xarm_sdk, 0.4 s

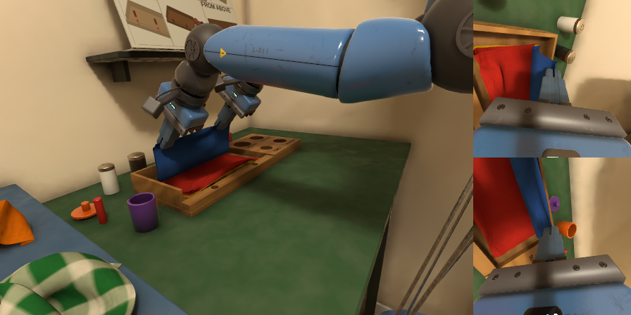R 615 33 117, 67 0 -74, 74 1 67, 2. L 613 216 116, 67 0 -74, 74 0 67, 2. Base. Camera 170 531 249, 59 -74 -33, -79 -61 -6
right.set_servo_cartesian([615.1, 32.8, 117.2, 137.9, 0.3, 90.4])
right.set_gripper_position(16)
left.set_servo_cartesian([613.3, 216.4, 116.1, 138.1, 0.1, 90.2])
left.set_gripper_position(18)
base.move(0.0, 0.0, 0.0)

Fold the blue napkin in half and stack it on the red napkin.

right.set_servo_cartesian([591.5, 32.6, 96.5, 137.8, 0.3, 90.4])
right.set_gripper_position(12)
left.set_servo_cartesian([589.9, 216.3, 95.4, 138.1, 0.1, 90.2])
left.set_gripper_position(15)
